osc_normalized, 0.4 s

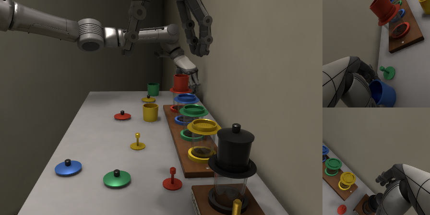R 684 -119 296, 0 0 -100, 94 34 0, 104, tips 9 -10 133, 25 112 135, 7 113 135, -11 113 131. L 767 570 43, 16 13 -98, -64 77 0, 47, tips 13 -18 134, 26 -82 135, 7 -81 135, -11 -44 67. Camera 704 -569 344, -4 95 -32, 100 5 2

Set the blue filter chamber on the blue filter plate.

[0.000, 0.000, 0.000, 0.000, 0.000, 0.000, -1.00, 0.000, 0.000, 0.000, 0.000, 0.000, 0.000, 0.000, 0.000, 0.000, 0.000, 0.000, 0.000, -0.003, -0.043, 0.252, 0.000, 0.000, 0.000, 0.38, 0.000, 0.000, 0.000, 0.000, 0.000, 0.000, 0.000, 0.000, 0.000, 0.000, -0.007, -0.023]
